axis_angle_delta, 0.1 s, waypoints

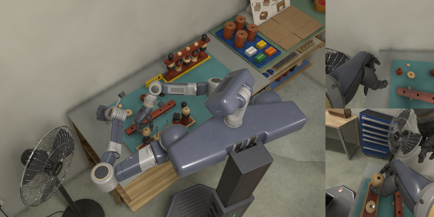R 361 241 215, -41 -4 -91, -10 100 0, 27, tips 15 17 124, 15 74 125, 7 44 63, -10 42 56, -22 41 51. L 497 384 275, 29 -29 -91, -70 -71 0, 37, tips 15 -11 124, 15 -83 126, 6 -43 74, -10 -40 66, -21 -39 59. Base. Camera -459 505 1650, 52 -23 -82, -39 -92 1

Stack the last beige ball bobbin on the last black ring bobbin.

right position: 0.0 0.0 -3.9; rotation: 0.95 -0.14 0.28 0.3; gripper: 1.2; thumb: 0.1 1.4 -0.2; index: 0.1 -1.3 -0.3; ring: 0.1 -0.1 0.0; little: 0.1 0.0 0.1
left position: 0.0 0.0 0.0; rotation: 0.58 0.25 -0.78 0.5; gripper: 3.8; thumb: 0.0 0.1 0.0; index: 0.0 0.0 0.0; middle: 0.0 0.0 -0.1; ring: 0.0 0.0 -0.1; little: -0.1 -0.1 -0.1
base: 0.0 0.0 0.0
